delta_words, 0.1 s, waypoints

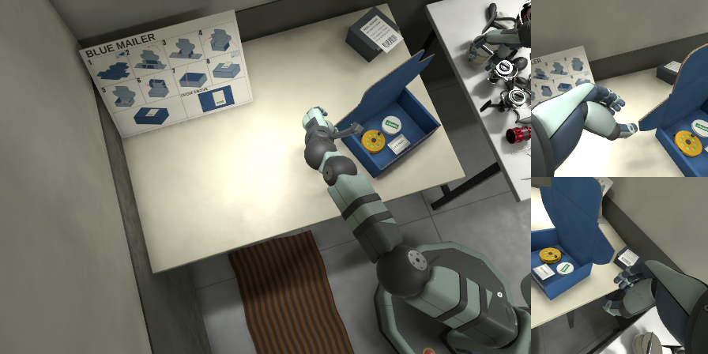R 571 1076 638, -22 92 -33, -76 5 65, 35, tips 12 16 104, 18 63 105, 3 63 105, -11 64 102. L 152 1046 452, 49 83 27, 56 -6 -83, 35, tips 13 -15 105, 18 -63 105, 4 -63 105, -10 -64 102. Base. Camera 1291, -1 96 28, 100 1 0

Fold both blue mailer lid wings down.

R left 64 up 21 away 32 tipnear 5 cw 8 tipleft 4t500501500i500499500m500499500r500499500 L right 0 tipaway 0t500500500i500501500m500500500r500501500 B500500500
